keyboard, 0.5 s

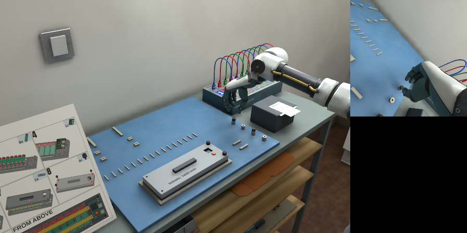R 203 516 913, 0 100 0, -81 0 59, 20, tips 15 29 124, 21 64 125, 4 64 125, -13 65 122, -28 66 110. Base. Camera 595, -1 51 86, 100 1 0

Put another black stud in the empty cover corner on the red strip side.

> d1 f33 s1
